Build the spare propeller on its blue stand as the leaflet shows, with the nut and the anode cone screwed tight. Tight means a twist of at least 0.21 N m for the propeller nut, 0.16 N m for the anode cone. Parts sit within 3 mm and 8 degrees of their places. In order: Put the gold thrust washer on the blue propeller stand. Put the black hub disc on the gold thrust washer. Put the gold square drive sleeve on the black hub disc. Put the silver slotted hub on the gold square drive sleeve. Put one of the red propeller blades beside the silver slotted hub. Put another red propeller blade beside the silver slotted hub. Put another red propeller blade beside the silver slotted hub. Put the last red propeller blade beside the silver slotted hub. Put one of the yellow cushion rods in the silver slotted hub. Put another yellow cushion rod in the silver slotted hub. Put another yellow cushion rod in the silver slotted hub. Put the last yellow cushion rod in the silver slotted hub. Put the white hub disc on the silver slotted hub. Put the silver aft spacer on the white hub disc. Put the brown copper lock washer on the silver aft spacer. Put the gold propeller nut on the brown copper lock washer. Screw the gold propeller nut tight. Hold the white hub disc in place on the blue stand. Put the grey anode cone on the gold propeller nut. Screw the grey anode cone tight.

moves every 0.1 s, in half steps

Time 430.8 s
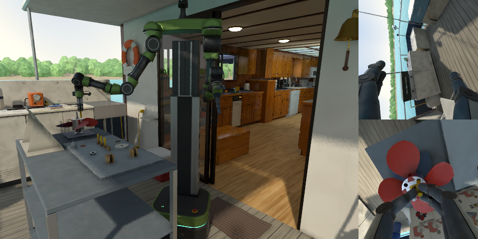C512 R313564661500600497541497409002t500490645i512508647m488509647e402525666 L557533545499537407501593537126t500575645i512426647m488426647e559539666

hold
hold
R502502500498500500500
R502504501498498500500
R502508501496498499500
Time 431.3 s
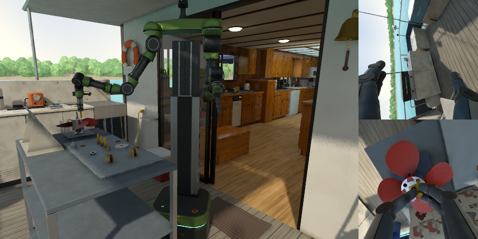C512 R313564660500600496542496409002t500490645i512508647m488509647e403526666 L557533545499537407501593537126t500575645i512426647m488426647e559539666

R501512504
R500514502
R500514502
R502514501
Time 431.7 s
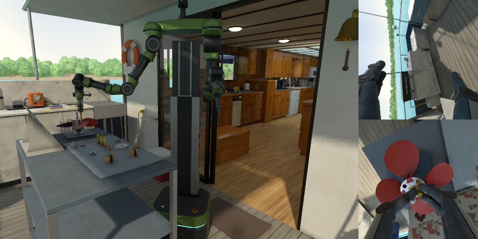C512 R313566661501600495542495409002t500490645i512508647m488509647e403526666 L557533545499537407501593537126t500575645i512426647m488426647e559539666

R502514501
R502516501
R500516502
R502516501
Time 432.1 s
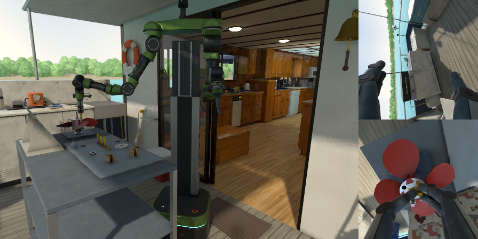C512 R313568661501600495542495410002t500490645i512508647m488509647e403526667 L557533545499537407501593537126t500575645i512426647m488426647e559539666

R502514500
R502514500
R502514500
R500516502
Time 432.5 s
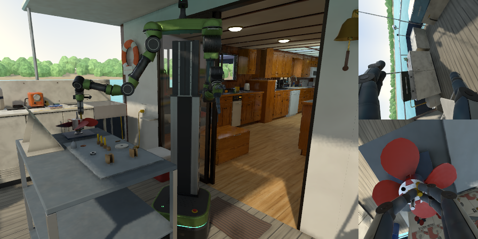C512 R313571661501600495542495409002t500490645i512508647m488509647e404526667 L557533545499537407501593537126t500575645i512426647m488426647e559539666

R500516502
R502516501
R502514501
R502514501
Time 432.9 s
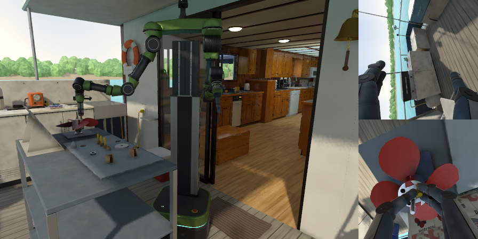C512 R313573661501600495542495410002t500490645i512508647m488509647e404526667 L557533545499537407501593537126t500575645i512426647m488426647e559539666

R500514500
R500514500
R502514500
R502514501
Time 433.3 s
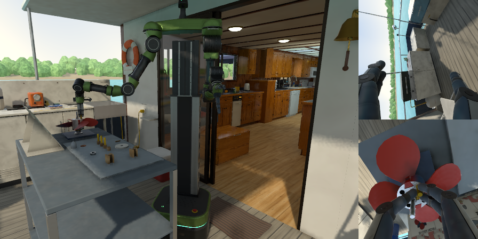C512 R313575661501600495542495409002t500490645i512508647m488509647e404526667 L557533545499537407501593537126t500575645i512426647m488426647e559539666

R502516501
R502516501
R502516501
R502514501
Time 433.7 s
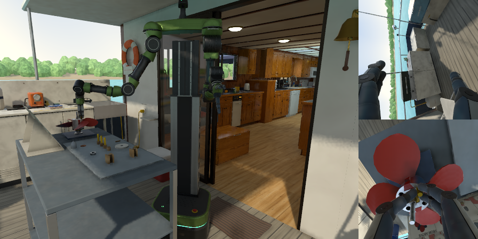C512 R313577661501600495542495409002t500490645i512508647m488509647e404527667 L557533545499537407501593537126t500575645i512426647m488426647e559539666

hold
hold
hold
hold
Rt500501500i500499500m500499500
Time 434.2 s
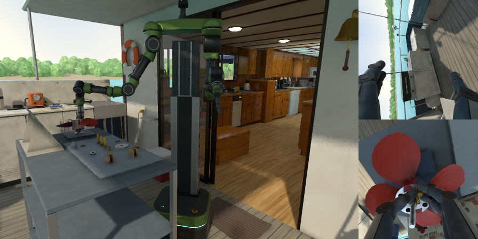C512 R313579661501600495542495410002t500490645i512508647m488509647e404527667 L557533545499537407501593537126t500575645i512426647m488426647e559539666

Rt500501500i500500501m500499500
Rt500498500i500502500m500502500
R500502500t500497500i500503500m500503500
Rt500496500i500504500m500505500
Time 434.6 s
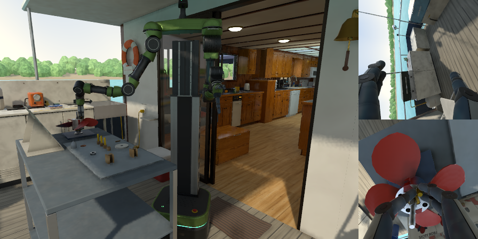C512 R313579661501600495542495409006t500487645i512509647m488511647e404527667 L557533545499537407501593537126t500575645i512426647m488426647e559539666

Rt500494500i500509500m500507500
Ri500507500
R502500501
hold
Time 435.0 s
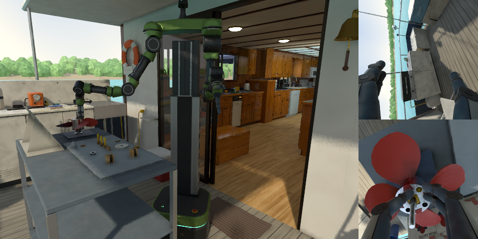C512 R313579661501600495542495410017t500483645i512516647m488517647e404527667 L557533545499537407501593537126t500575645i512426647m488426647e559539666

hold
R502496501
R502484501
R500462500
R500436500
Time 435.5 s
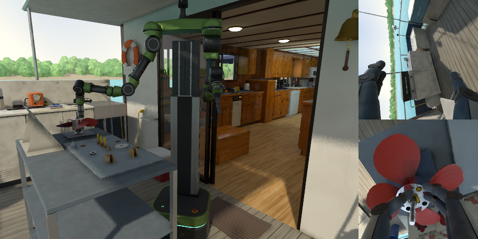C512 R313576661501600495542495409018t500482645i512517647m488517647e404527667 L557533545499537407501593537126t500575645i512426647m488426647e559539666

R500424500
R502432501
R502454501
R502476501
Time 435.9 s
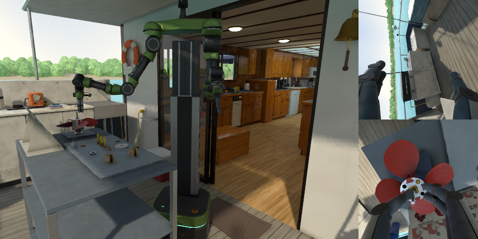C512 R313565661500600495542495409018t500482645i512517647m488517647e403526666 L557533545499537407501593537126t500575645i512426647m488426647e559539666

hold
hold
hold
R508494492500498500500t500499500i500501500m500501500
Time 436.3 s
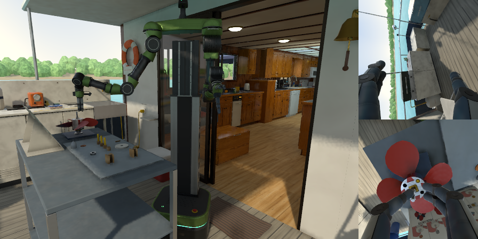C512 R313564661501600495542495410018t500482645i512517647m488517647e403526666 L557533545499537407501593537126t500575645i512426647m488426647e559539666

R519490479500496502500
R543492450502490501500
R565500422502486501500
R585510398502480500500
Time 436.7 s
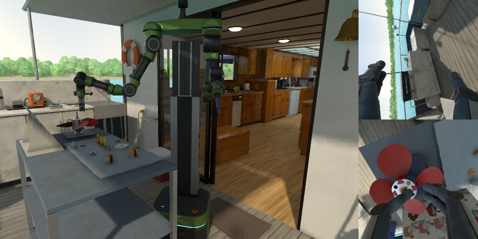C512 R320563652500600496547496412020t500481645i512518647m488518647e407528665 L557533546499537407501593537126t500575645i512426647m488426647e559539666

R595516385502478500500
R599522380502474500500
R599526380502474500500
R600528382500472500500
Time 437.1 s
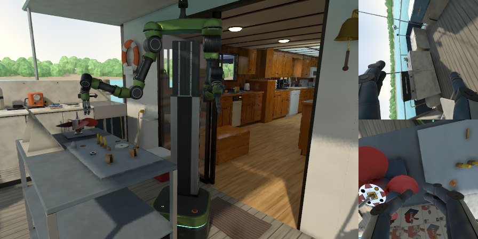C512 R336566633500600498559498419020t500481645i512518647m488518647e418532661 L557533545499537407501593537126t500575645i512426647m488426647e559539666

R598530382500472500500
R600532382500470500500
R598534382500470500500
R598536382502468500500
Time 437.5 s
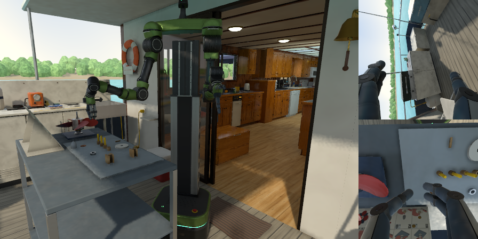C512 R353571613500600498572499430020t500481645i512518647m488518647e428535658 L557533545499537407501593537126t500575645i512426647m488426647e559539666

R598538382500468500500
R598540382500468500500
R597542385500470500500
R593544388500472500500
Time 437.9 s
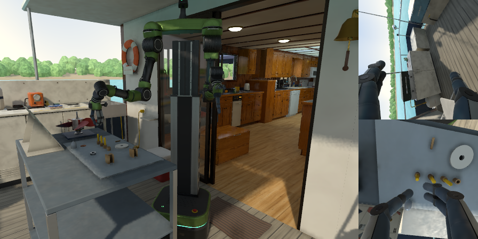C512 R369578594500600500583500444020t500481645i512518647m488518647e433535654 L557533545499537407501593537126t500575645i512426647m488426647e559539666

R588544393500472500500
R578542408500476500500
R562538427500482500500
R543532450500488500500
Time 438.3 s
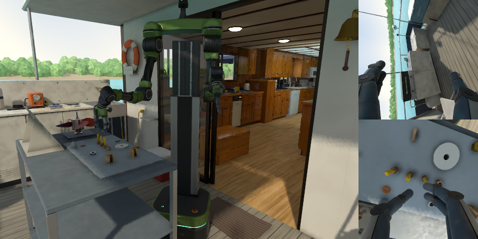C512 R381584579500600501589501455020t500481645i512518647m488518647e436534649 L557533545499537407501593537126t500575645i512426647m488426647e559539666

R526526471498492500500
R513518486
hold
hold
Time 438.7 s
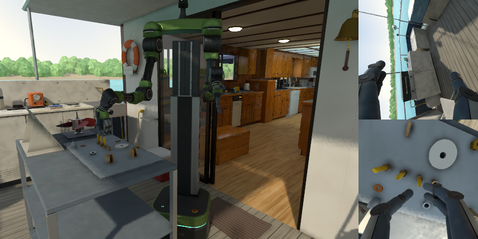C512 R384587576499600500591500458020t500481645i512518647m488518647e437534647 L557533545499537407501593537126t500575645i512426647m488426647e559539666

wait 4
R499500504
hold
hold
hold
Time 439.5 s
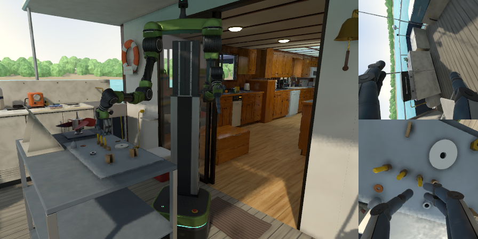C512 R383587577500600500591500458020t500481645i512518647m488518647e437534647 L557533545499537407501593537126t500575645i512426647m488426647e559539666

hold
R503516503
R505530503
R505542505501500498500
R505546505
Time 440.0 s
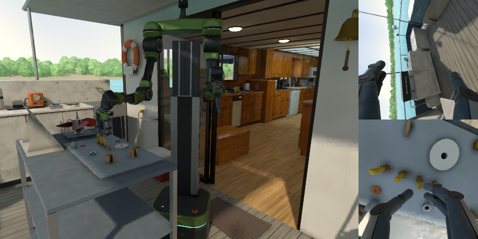C512 R384591577500600500591500458020t500481645i512518647m488518647e437534648 L557533545499537407501593537126t500575645i512426647m488426647e559539666

R503538503
R502528501
R500516502
hold
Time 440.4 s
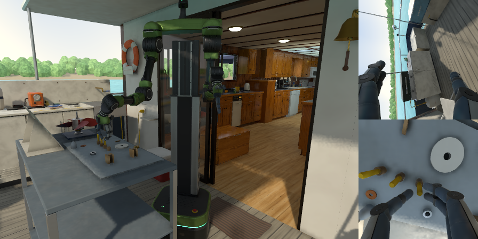C512 R384596577501600501591500458020t500481645i512518647m488518647e437534647 L557533545499537407501593537126t500575645i512426647m488426647e559539666

hold
hold
Rt500504500i500495500m500495500
Rt500505500i500494500
Ri500494500m500495500
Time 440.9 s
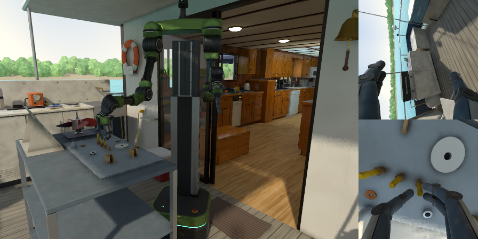C512 R384596577501600500591500458014t500484645i512515647m488515647e437534647 L557533545499537407501593537126t500575645i512426647m488426647e559539666

Rt500505500i500494500m500494500
Rt500505500i500494500m500494500
Rt500505500i500494500m500494500
Rt500505500i500494499m500494499
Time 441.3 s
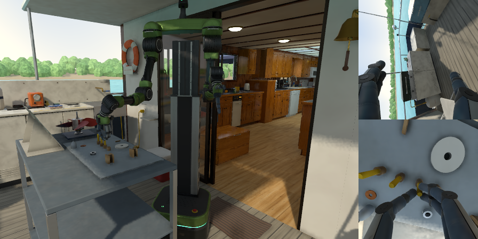C512 R384596577501600500591500458004t500489646i512509647m488510647e437534647 L557533545499537407501593537126t500575645i512426647m488426647e559539666

Rt500502499i500498499m500498499
Ri500498499
hold
Ri500498499m500498499
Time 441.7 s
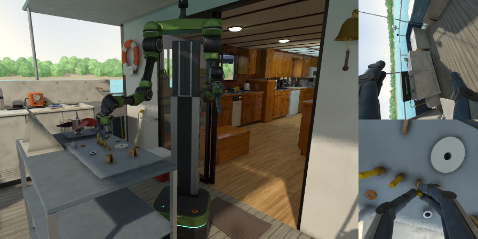C512 R384596577501600501591500458002t500489645i512508647m488509647e437534647 L557533545499537407501593537126t500575645i512426647m488426647e559539666

R500494500
R500486500
R500470500
R502458501
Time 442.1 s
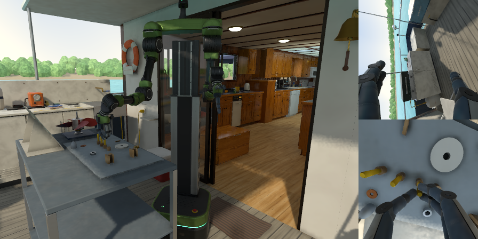C512 R384594577501600501591500458002t500489645i512507647m488509647e437534647 L557533545499537407501593537126t500575645i512426647m488426647e559539666

R502458501
R502466501
R500480502
hold
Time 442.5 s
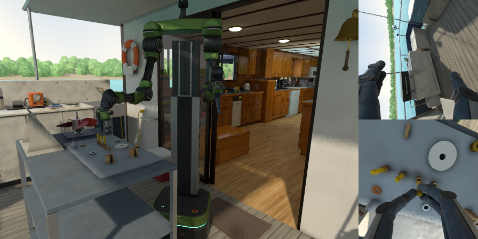C512 R384588577500600500591500458002t500489645i512507647m488509647e437534648 L557533545499537407501593537126t500575645i512426647m488426647e559539666

hold
hold
R497486505
R492470510
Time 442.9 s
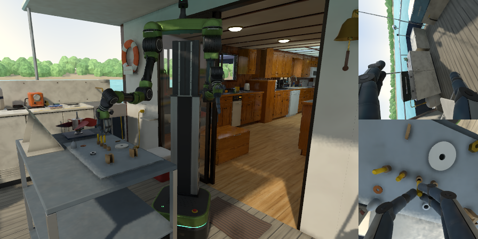C512 R384587577501600500591500458002t500489645i512507647m488509647e437534648 L557533545499537407501593537126t500575645i512426647m488426647e559539666

R477440531
R459418552500498500500
R439404575
R425402593500498500500
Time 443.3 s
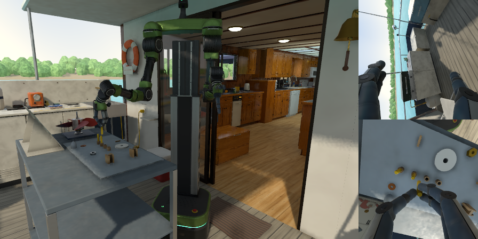C512 R379576584501600500591500458002t500489645i512507647m488509647e436535651 L557533545499537407501593537126t500575645i512426647m488426647e559539666

R415408604500498500500
R411414611500498500500
R407420614
R406426617500498500500
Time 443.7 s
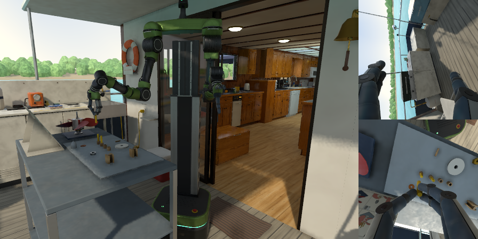C512 R364561601501600499591499459002t500489645i512507647m488509647e432535655 L557533545499537407501593537126t500575645i512426647m488426647e559539666

R404432619
R403436622500496500500
R401442622
R399448623500496502500
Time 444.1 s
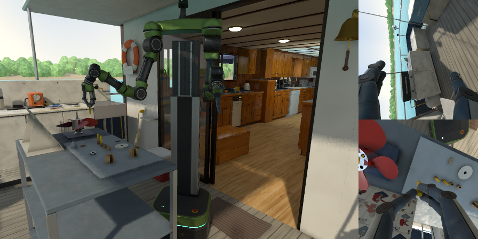C512 R345549622502600499592498461002t500489645i512507647m488509647e425534658 L557533545499537407501593537126t500575645i512426647m488426647e559539666

R398456625500494502500
R396464627500492502500
R397474629500492500500
R395486630500492500500
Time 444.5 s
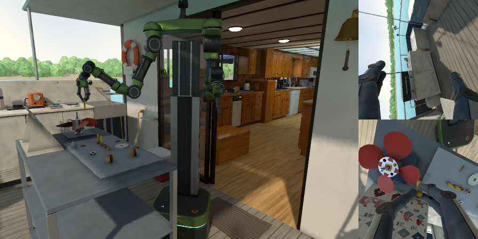C512 R330543640502600499593498464002t500489645i512507647m488509647e415531662 L557533545499537407501593537126t500575645i512426647m488426647e559539666

R397504629500490502500
R400526625500488502500
R411556611500488502500
R425582593500490502500
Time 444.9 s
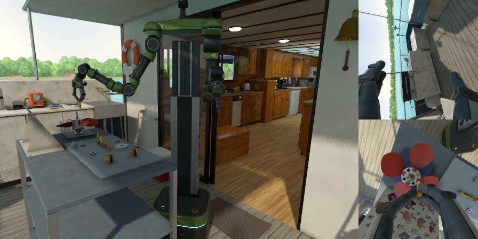C512 R311547662502600499596498471002t500489645i512507647m488509647e405527669 L557533546499537407501593537126t500575645i512426647m488426647e559539666

R448596565500492502500
R471594538
R488574518
R498554507
